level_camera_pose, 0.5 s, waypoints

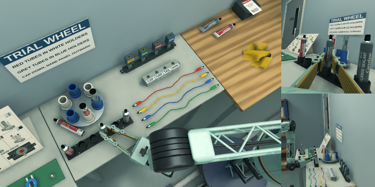R -127 1142 285, -88 -10 47, 47 0 88, 29. Base. Camera 2099, 3 92 39, 100 -4 0
R468786321412490547547500588029 B500500500

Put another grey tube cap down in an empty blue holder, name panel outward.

R468775321412490546547497588029
